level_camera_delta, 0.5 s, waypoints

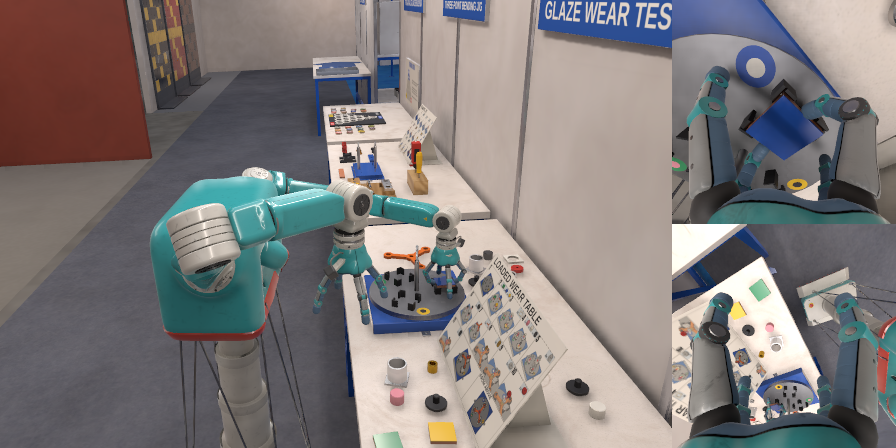R 7 563 952, -1 100 0, -36 0 93, 126, tips 0 -73 123, 72 0 123, 0 72 123, -72 0 123. L 298 826 1480, -1 100 1, 100 1 4, 51, tips 0 32 114, 76 0 122, 0 -32 113, -76 0 122. Base. Camera 897, -2 38 92, 100 4 0

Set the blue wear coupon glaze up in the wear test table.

R500500500m500500500 L500517500500500500485t500493497i500500500m500511496r500500500
